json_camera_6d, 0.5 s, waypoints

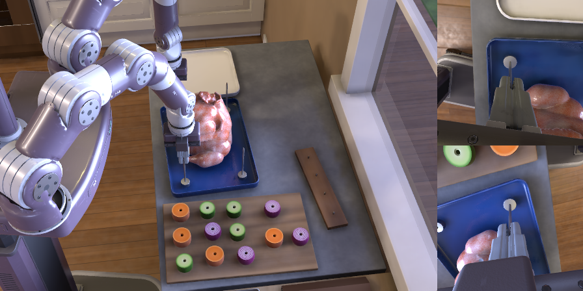R -97 33 1637, 0 65 76, -100 2 -2, 3. L -142 -163 1816, 0 65 76, 100 -1 1, 4. Base. Camera 2195, 0 -65 -76
{"right": {"position": [-0.097, 0.033, 1.637], "rotation": [0.034, 0.761, -0.648, -0.999, 0.025, -0.023], "gripper": 0.003}, "left": {"position": [-0.142, -0.163, 1.816], "rotation": [-0.015, -0.760, 0.650, 1.000, -0.011, 0.009], "gripper": 0.004}, "base": [0.000, 0.000, 0.000]}

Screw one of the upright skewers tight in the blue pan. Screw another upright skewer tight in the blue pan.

{"right": {"position": [-0.097, 0.034, 1.636], "rotation": [0.035, 0.761, -0.648, -0.999, 0.025, -0.025], "gripper": 0.016}, "left": {"position": [-0.142, -0.162, 1.816], "rotation": [-0.023, -0.760, 0.650, 1.000, -0.023, 0.009], "gripper": 0.019}, "base": [0.000, 0.000, 0.000]}
